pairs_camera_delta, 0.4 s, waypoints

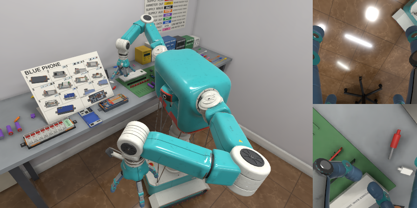R -226 -196 1257, -9 80 60, -69 -48 54, 15, tips 0 -14 111, 93 0 111, 0 14 111, -94 0 110. L -69 256 598, -6 79 62, -36 -59 72, 126, tips 0 73 123, 73 0 123, 0 -73 123, -73 0 123. Base. Camera 729, 6 -79 -62

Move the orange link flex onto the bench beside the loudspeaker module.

R: position x=+1 y=+123 z=-89 rotation rx=-3.3 ry=-0.7 rz=+2.7 grip=-1 thumb thumb_x=+0 thumb_y=+0 thumb_z=+0 index index_x=+3 index_y=+0 index_z=-3 middle middle_x=+0 middle_y=+0 middle_z=+0 ring ring_x=-3 ring_y=+0 ring_z=-3 | L: position x=+0 y=+0 z=+0 | base forward=+0 left=+0 turn_left=+0.0
